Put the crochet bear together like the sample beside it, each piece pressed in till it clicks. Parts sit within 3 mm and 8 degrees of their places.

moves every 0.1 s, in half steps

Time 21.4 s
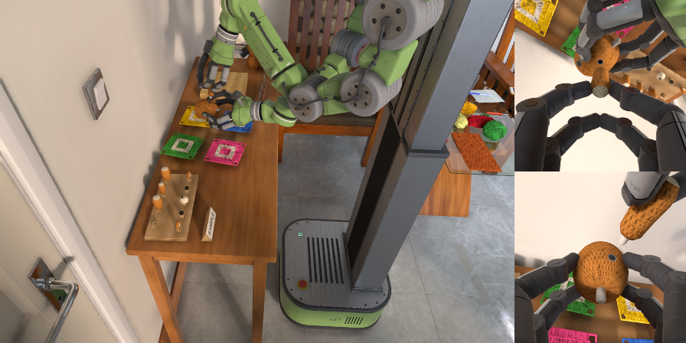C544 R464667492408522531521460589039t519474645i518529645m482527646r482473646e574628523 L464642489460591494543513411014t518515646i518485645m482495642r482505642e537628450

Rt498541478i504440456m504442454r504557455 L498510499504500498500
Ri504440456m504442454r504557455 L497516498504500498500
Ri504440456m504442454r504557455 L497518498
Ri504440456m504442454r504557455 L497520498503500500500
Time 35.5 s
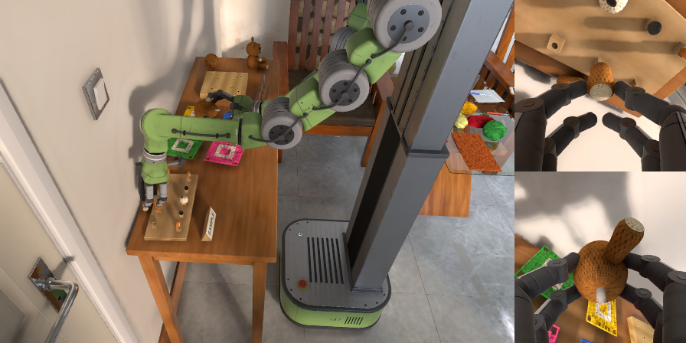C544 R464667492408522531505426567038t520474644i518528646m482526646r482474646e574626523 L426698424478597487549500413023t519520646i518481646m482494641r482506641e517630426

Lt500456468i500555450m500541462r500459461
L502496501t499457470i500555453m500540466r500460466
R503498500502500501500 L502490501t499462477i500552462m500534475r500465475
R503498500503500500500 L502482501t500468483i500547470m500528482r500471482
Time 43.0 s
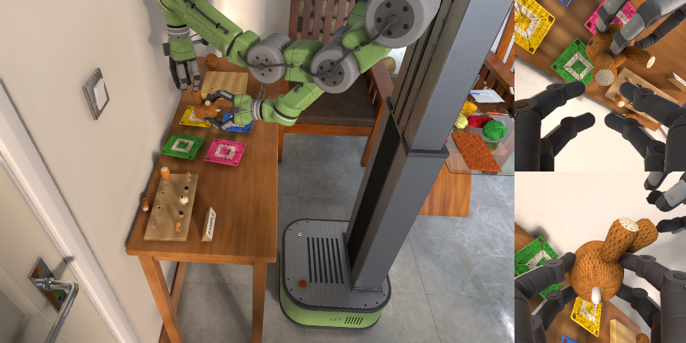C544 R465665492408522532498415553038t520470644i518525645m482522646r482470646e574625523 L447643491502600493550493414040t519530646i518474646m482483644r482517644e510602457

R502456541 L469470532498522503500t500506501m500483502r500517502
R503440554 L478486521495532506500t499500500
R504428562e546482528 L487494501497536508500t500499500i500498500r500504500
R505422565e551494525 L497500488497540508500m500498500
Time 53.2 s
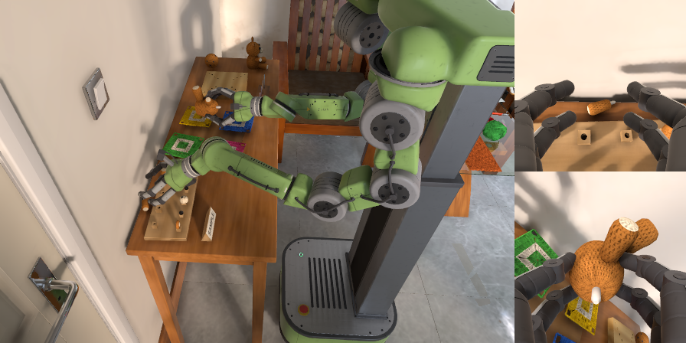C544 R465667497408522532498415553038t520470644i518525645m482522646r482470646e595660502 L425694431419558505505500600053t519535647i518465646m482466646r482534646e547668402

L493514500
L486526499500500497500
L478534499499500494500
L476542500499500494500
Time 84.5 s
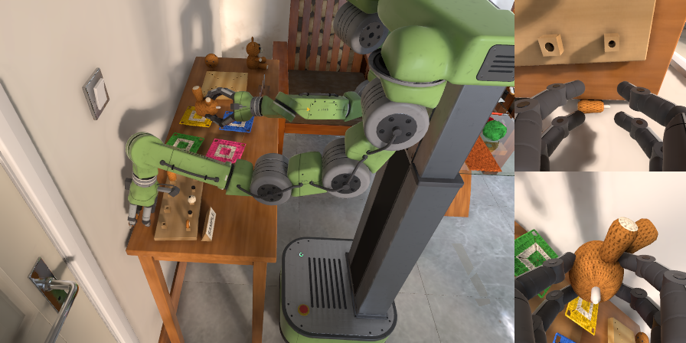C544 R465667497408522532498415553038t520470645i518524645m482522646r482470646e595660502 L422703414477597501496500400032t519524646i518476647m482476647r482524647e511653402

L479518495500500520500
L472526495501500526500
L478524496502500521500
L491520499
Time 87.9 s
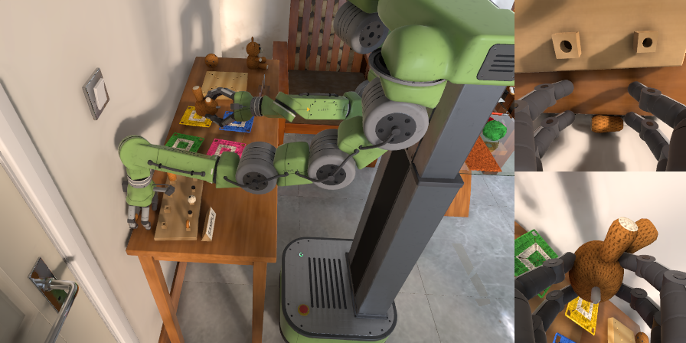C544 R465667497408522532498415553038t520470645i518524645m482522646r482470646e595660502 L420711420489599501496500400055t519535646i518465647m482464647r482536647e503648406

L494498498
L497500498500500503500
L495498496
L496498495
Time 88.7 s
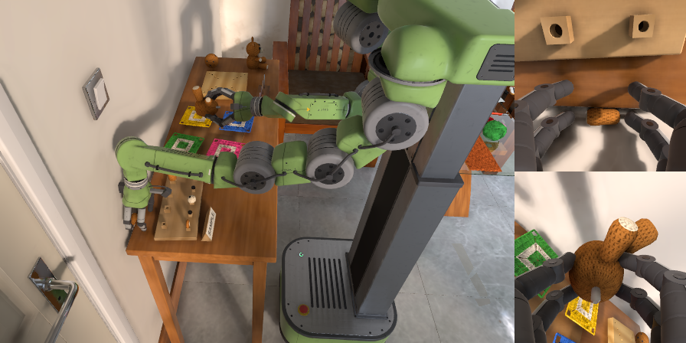C544 R465667497408522532498415553038t520470645i518524645m482522646r482470646e595660502 L417711418487599501496501400055t519535646i518465647m482464647r482536647e502647405

L500498497
hold
L501498498
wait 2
L506498499501500498500
L509498501501500496500
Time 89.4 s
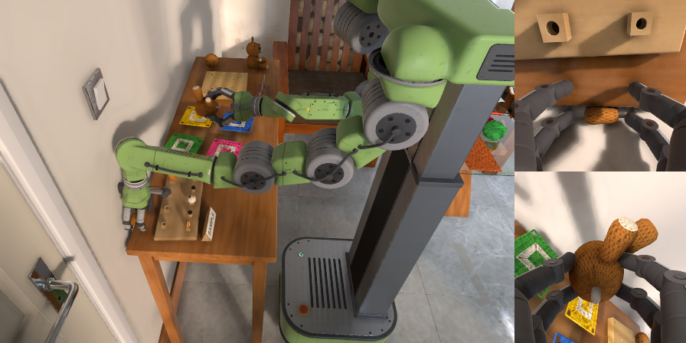C544 R465667497408522532498415553038t520470645i518524645m482522646r482470646e595660502 L417711418487599501496500400055t519535646i518465647m482464647r482536647e502647405

L512500504499500494500
L510502507499500494500
L507502507
L504500505500500497500
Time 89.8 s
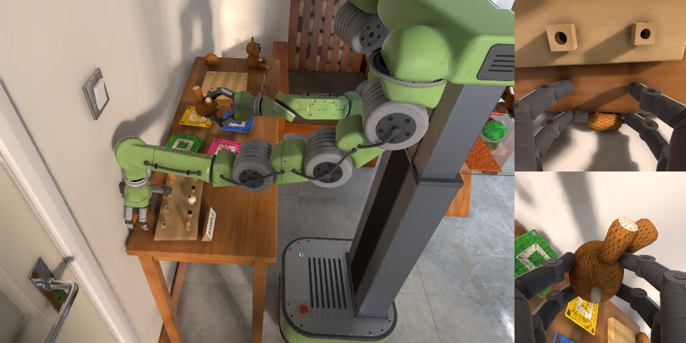C544 R465667497408522532498415553038t520470645i518524645m482522646r482470646e595660502 L419712419490600501496500400055t519535646i518465647m482464647r482536647e501646406

L503500502i500499500
hold
hold
L500500500i500498500
L498498499
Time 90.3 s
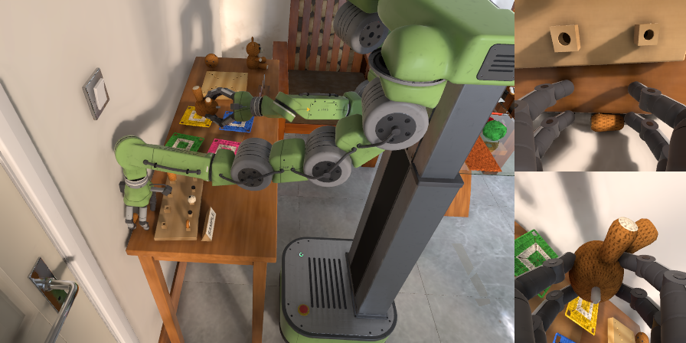C544 R465667497408522532498415553038t520470645i518524645m482522646r482470646e595660502 L419712420491600500496500400055t519535646i518465646m482464647r482536647e500645406

L497498500
L496498499500500500500
L497498498
L498498496
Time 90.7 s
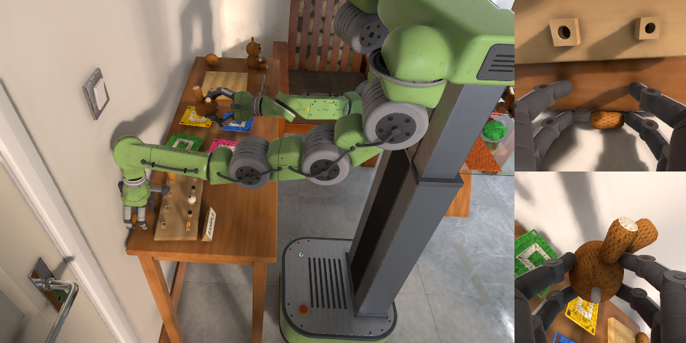C544 R465667497408522532498415553038t520470645i518524645m482522646r482470646e595660502 L418712420491600500496500400056t519535646i518464646m482464647r482536647e499644406

L498498496
L498498496500500503500i500501500
hold
hold
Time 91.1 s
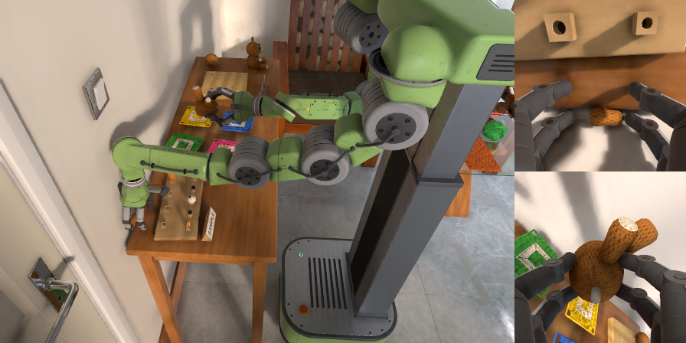C544 R465667497408522532498415553038t520470645i518524645m482522646r482470646e595660502 L417712419490600501496500400056t519535646i518463646m482464647r482536647e499644406

L501498498
L500498497
L501498496
L501498496
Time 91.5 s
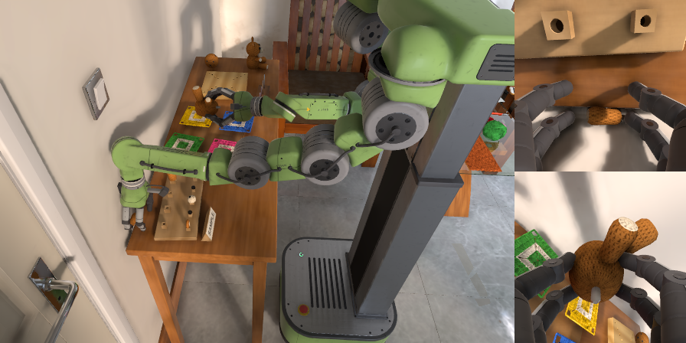C544 R465667497408522532498415553038t520470645i518524645m482522646r482470646e595660502 L417712419490600501496500400056t519535646i518464646m482464647r482536647e499644406

L500498497
L500498497
hold
L501498498
hold
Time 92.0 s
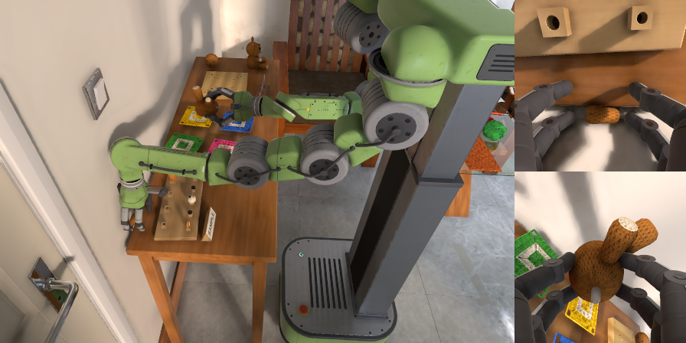C544 R465667497408522532498415553038t520470645i518524645m482522646r482470646e595660502 L416712418490600501496500400056t519535646i518464646m482464647r482536647e498643406

hold
L503498500500498503500t500498500i500503500m500503500r500497500
L502498501500496503500
L502500501500494500500t500495500i500508499m500509499r500492499
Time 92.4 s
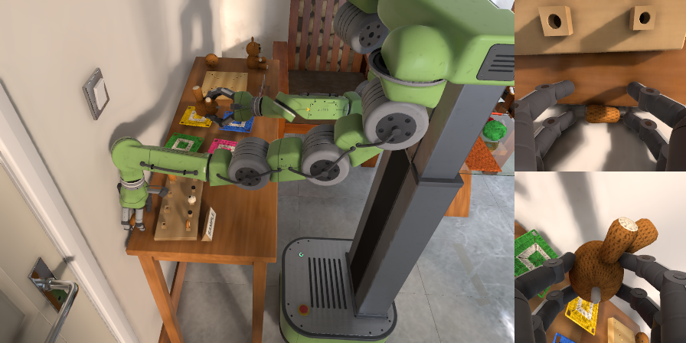C544 R465667497408522532498415553038t520470645i518524645m482522646r482470646e595660502 L416712418489599501498500400052t519534646i518466646m482466647r482533647e499644406

L500500500500494500500t500497500i500503500m500503500r500497500
Lt500496499i500505499m500505499r500495499
Lt500499500i500499500m500499500r500501500
Li500499501
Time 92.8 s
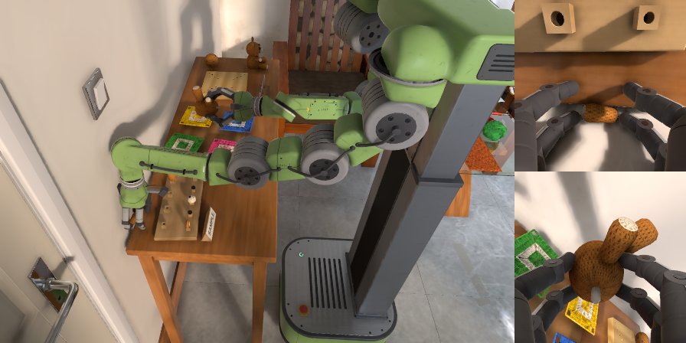C544 R465667497408522532498415553038t520470645i518524645m482522646r482470646e595660502 L416712418489599500500500400044t519530646i518470646m482471646r482529646e499643406

Lt500501501
Lm500498501
hold
Lt500498500i500502500m500502500r500499500
Lt500495500i500505500m500505500r500496501
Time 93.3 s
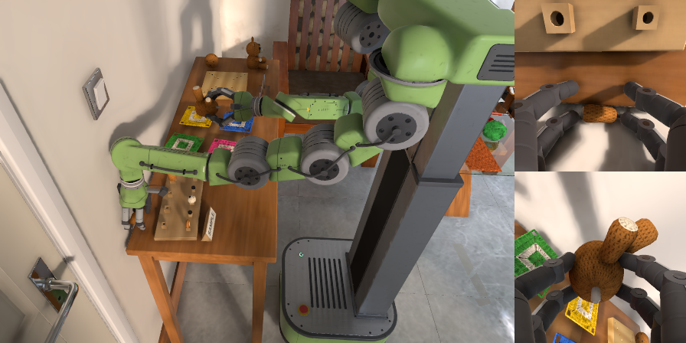C544 R465667497408522532498415553038t520470645i518524645m482522646r482470646e595660502 L416712418489599500500500400045t519531647i518470647m482469647r482531646e499643406

L501498498t500495500m500506500
Lt500495500i500505500m500506500r500495500
Lt500499500i500501500m500503499r500498499
Lt500498499i500503499m500506498r500495498
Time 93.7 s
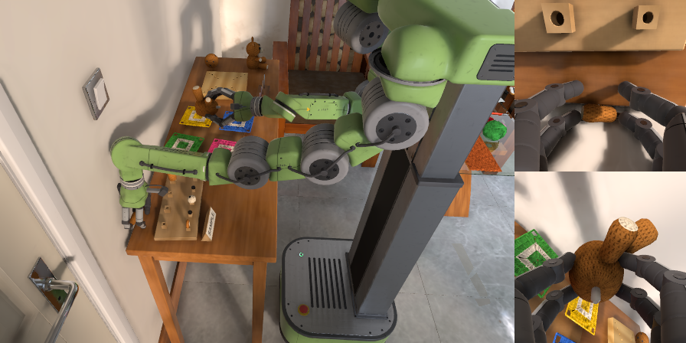C544 R465667497408522532498415553038t520470645i518524645m482522646r482470646e595660502 L416712418489599500500500400034t519525647i518475646m482471647r482529647e499643406

Lr500495499
Lr500495499
L501500498m500505499
hold
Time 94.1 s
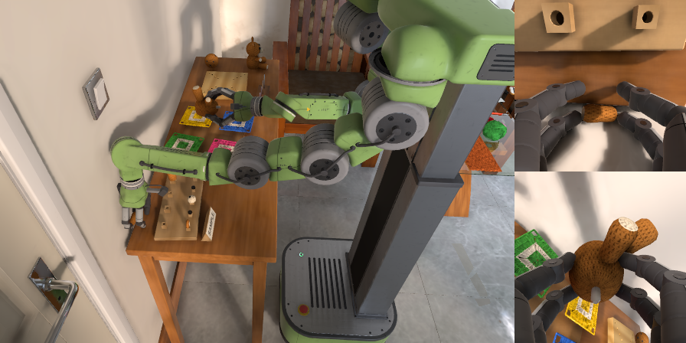C544 R465667497408522532498415553038t520470645i518524645m482522646r482470646e595660502 L416711418489599500500500400031t519524646i518477646m482472646r482528646e499643406

L501500496
hold
hold
Lt500499500i500502500m500504500r500497500
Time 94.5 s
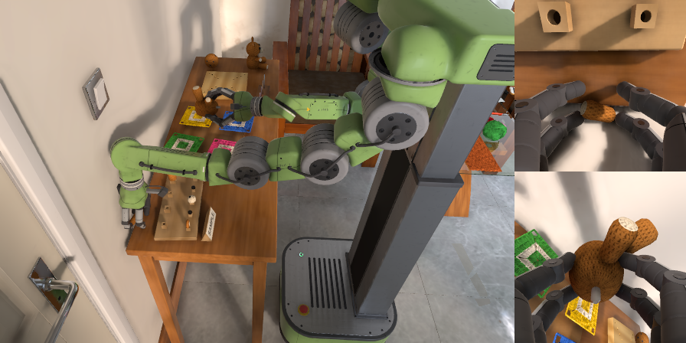C544 R465667497408522532498415553038t520470645i518524645m482522646r482470646e595660502 L416712418489599500500500400031t519524646i518477646m482475646r482525646e498643406

Lt500498500
Lr500498500
Lt500501501i500498501m500500501r500500501
hold
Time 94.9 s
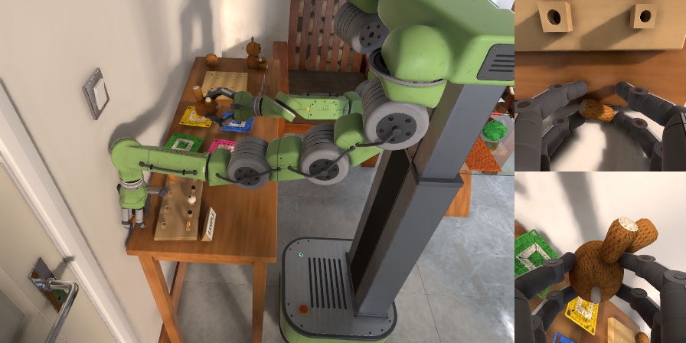C544 R465667497408522532498415553038t520470645i518524645m482522646r482470646e595660502 L416712418489599500500500400028t519522646i518478646m482477646r482523646e498643406

L503498500
L504498501m500499500
L507498500
L513498499
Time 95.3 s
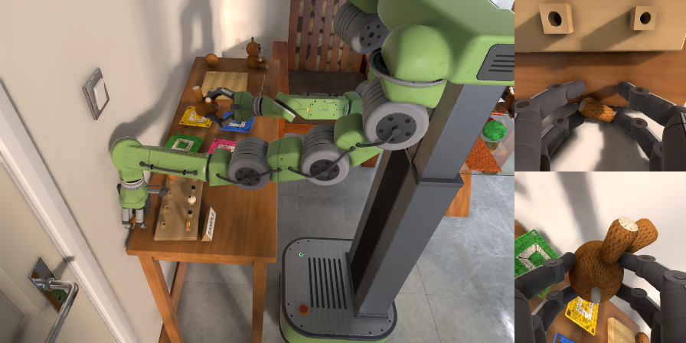C544 R465667497408522532498415553038t520470645i518524645m482522646r482470646e595660502 L416711418489599500500500400031t519524647i518477646m482476647r482524647e499644406

L514498498
L516500499
L514500498
L514500498
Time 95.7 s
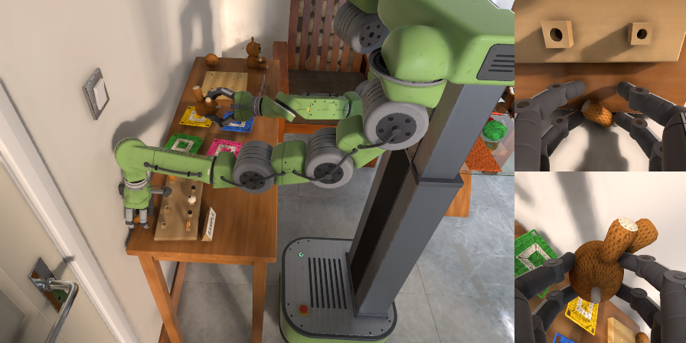C544 R465667497408522532498415553038t520470645i518524645m482522646r482470646e595660502 L419711418489599500500500400031t519524647i518477646m482475647r482524647e502646405

L511498498
L508498499
hold
hold
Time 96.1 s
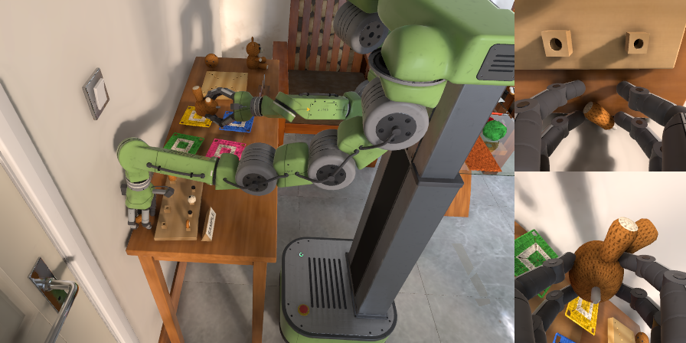C544 R465667497408522532498415553038t520470645i518524645m482522646r482470646e595660502 L420712417489599500500500400031t519524647i518477646m482475647r482524647e503648405

L503498500
hold
Ri500445460
Lt500495500i500505500m500506500r500495500
L503498500
L506498499t500495500i500505500m500506500r500495500
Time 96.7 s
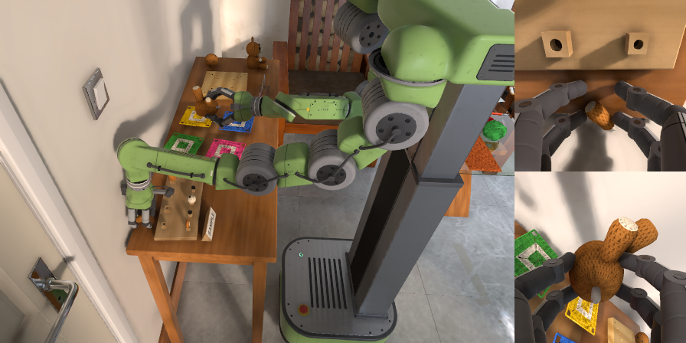C544 R465667497408522532498415553038t520470645i518524645m482522646r482470646e595660502 L420712417489599500500500400025t519520647i518480647m482479647r482521647e503648405

Lt500497499i500504499m500505499r500495499
L507498500t500496499i500504499m500505498r500495498
L507498500t500499500i500501500m500501500r500499500
L507498500i500499501
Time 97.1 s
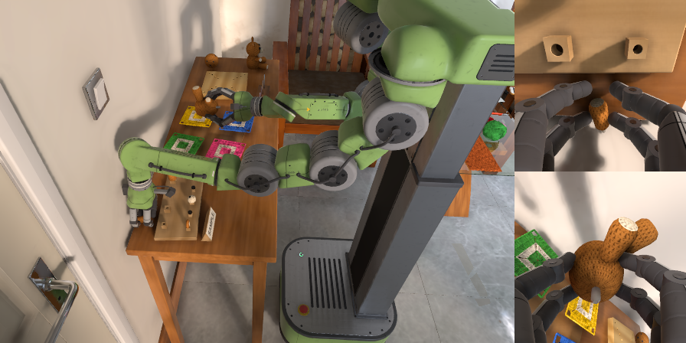C544 R465667497408522532498415553038t520470645i518524645m482522646r482470646e595660502 L421711418489599500500500400017t519516646i518484646m482484646r482517646e504649405

L506498499m500499501r500501501
L507498497t500501500
L507498497
hold
